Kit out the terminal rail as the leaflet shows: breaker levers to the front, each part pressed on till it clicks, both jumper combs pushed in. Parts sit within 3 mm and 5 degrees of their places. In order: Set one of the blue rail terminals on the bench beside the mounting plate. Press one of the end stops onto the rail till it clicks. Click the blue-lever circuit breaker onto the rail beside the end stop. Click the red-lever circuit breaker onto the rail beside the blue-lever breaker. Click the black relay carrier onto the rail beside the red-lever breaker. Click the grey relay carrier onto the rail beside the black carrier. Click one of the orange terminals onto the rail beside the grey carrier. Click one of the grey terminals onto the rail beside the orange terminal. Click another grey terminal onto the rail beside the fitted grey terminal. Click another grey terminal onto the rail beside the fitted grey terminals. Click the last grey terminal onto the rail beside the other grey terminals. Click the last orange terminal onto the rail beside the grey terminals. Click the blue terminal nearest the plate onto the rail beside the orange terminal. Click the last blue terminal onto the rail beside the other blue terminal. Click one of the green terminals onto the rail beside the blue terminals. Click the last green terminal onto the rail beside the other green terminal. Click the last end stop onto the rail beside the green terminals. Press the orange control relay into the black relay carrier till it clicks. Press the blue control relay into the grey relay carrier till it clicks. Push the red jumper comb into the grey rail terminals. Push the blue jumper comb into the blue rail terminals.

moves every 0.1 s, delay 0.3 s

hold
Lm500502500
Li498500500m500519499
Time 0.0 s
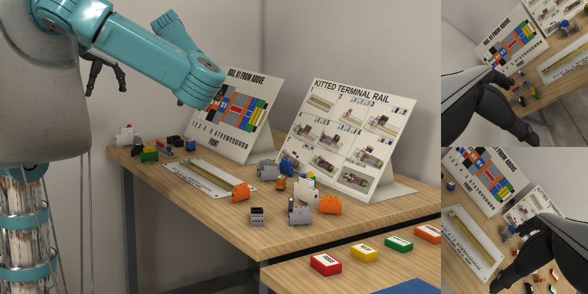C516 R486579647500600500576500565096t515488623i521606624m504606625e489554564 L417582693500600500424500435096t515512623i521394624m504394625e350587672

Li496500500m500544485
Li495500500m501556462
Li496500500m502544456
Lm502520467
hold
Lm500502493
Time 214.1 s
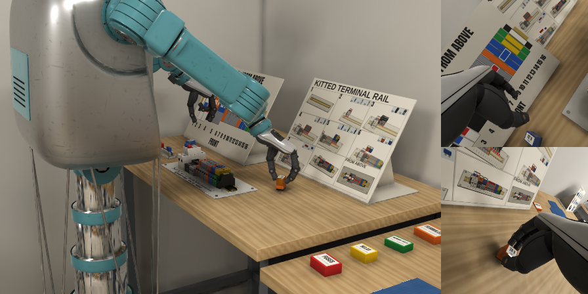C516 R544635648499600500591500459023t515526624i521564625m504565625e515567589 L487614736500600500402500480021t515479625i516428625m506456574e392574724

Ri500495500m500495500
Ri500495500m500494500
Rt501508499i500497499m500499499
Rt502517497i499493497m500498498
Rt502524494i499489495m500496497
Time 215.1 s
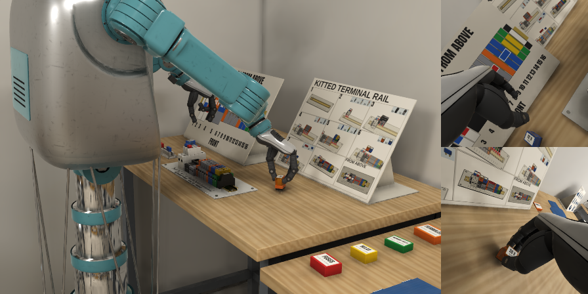C516 R544635648500600500591500459016t515528624i521558625m504559625e515567589 L487614736500600500402500480021t515479625i516428625m506456574e392574724

R495473504500498500500
R486462510500494500500e510487500
R475458518500489500500e509486505
R465463524500484500500e503489512
R459471529500482500500e498492518
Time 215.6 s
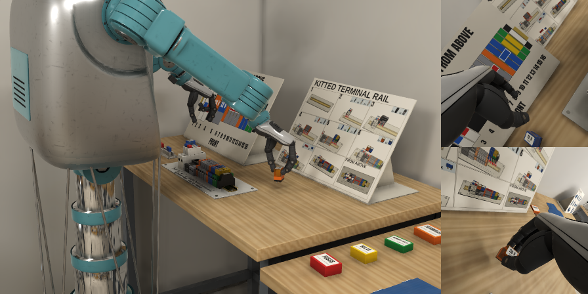C516 R541625650500600500593500463016t515528624i520558625m503558625e518564588 L487614736500600500402500480021t515479625i516428625m506456574e392574724

R456478531500480500500e494494522
R454485532499480500500t501521493e491496524
R454488532500480500500e489496526
R454492533500479501500e487497526
R453495533500479501500e484497526
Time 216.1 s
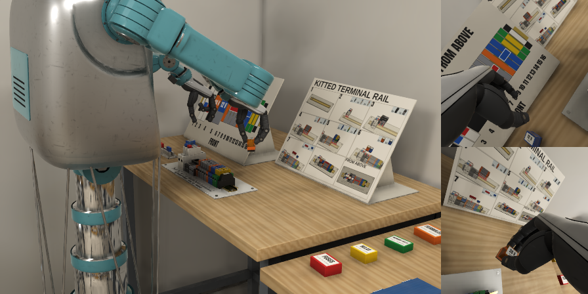C516 R519610666500600500600500496016t515528624i520558625m503558625e516560597 L487614736500600500402500480021t515479625i516428625m506456574e392574724

R453499532500479500500e482497525
R455502531501480500500e481498524
R460506528501482500500e481499521
R469508522500486501500e483502515
R479509515500491501500e485508507
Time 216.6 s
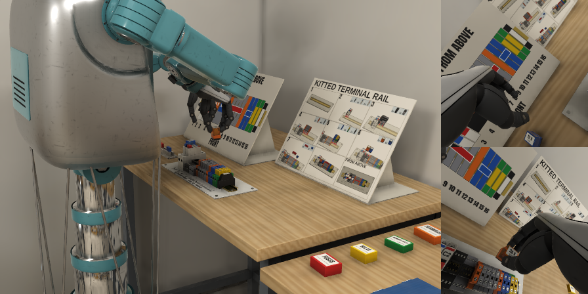C516 R494608683500600500594500535016t515528624i520558625m503558625e507558611 L487614736500600500402500480021t515479625i516428625m506456574e392574724

R489509508501495500500e489510501
R495506503e494508498
R499503500500499500500
R500501500
Rt500521494
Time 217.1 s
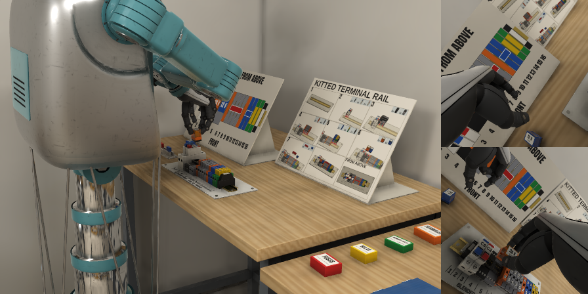C516 R483612691500600500587500549016t515528624i520558625m503558625e500561616 L487613736500600500402500480021t515479625i516428625m506456574e392574724

hold
R501502501
R503507502500498500500
R503512503500497499500
R502515502e493511496
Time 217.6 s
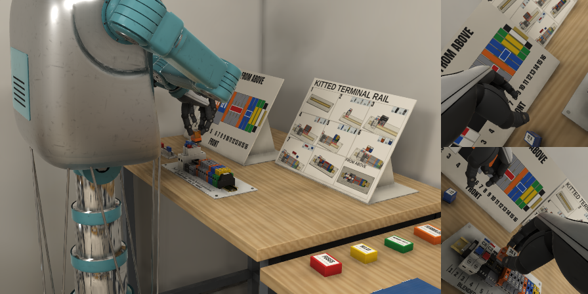C516 R484613691500600500587500550016t514527624i520558625m503558625e500562615 L487614736500600500402500480021t515479625i516428625m506456574e392574724

R500517501e490515495
R499519500
R500517500499500500500
R499515501497500499500
R499511502497500498500e488505504
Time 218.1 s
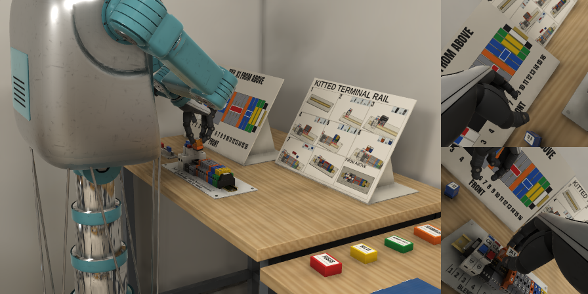C516 R484621692501600500586499552016t514527624i520557625m503558625e497566614 L487614736500600500402500480021t515479625i516428625m506456574e392574724

R499506501e490506500
Rt501512497i500492497m501495498e495505499
R500500500t500501500i500499500m500499500
Rt500499500i500501500m500501500
Rt500499500i500502500m500502500
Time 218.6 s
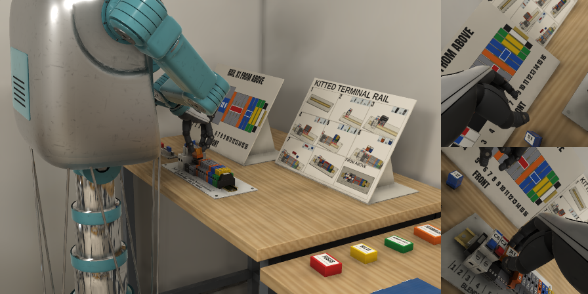C516 R484626692503600496586500552016t514527624i520558625m504558625e492569614 L487614736500600500402500480021t515479625i516428625m506456574e392574724

Rt500499500i500502500m500502500
Rt500498500i500503500m500503500
Rt501493500i500512500m500510500
Ri500515499m500510499
Rt501497500i501515499
